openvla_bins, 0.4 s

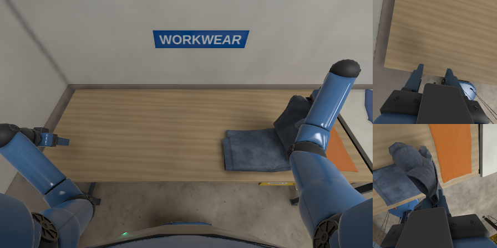R 567 -51 744, 22 55 81, 97 -3 -24, 14. L -551 79 738, 0 19 98, 100 0 0, 57. Base. Head 0 55. Camera 1750, 0 -57 -82

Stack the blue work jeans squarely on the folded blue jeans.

108 140 143 125 131 125 24 128 128 128 128 128 128 154 128 128 128 128 128
